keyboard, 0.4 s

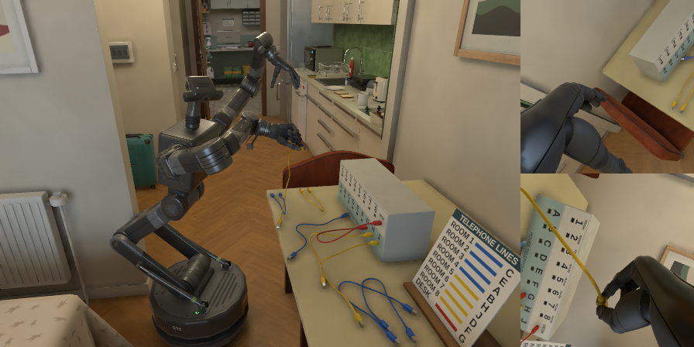R 145 457 1278, 67 38 -64, 69 0 72, 0, tips 15 36 124, 17 57 125, 6 45 63, -10 43 56, -22 41 51. L 108 292 1681, 0 100 0, -96 0 27, 96, tips 15 12 123, 21 -106 124, 4 -106 125, -13 -107 122, -28 -104 102. Base. Camera 1557, -1 40 92, 100 2 0

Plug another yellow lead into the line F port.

R> d5 r107 s20 k7 q22 l12
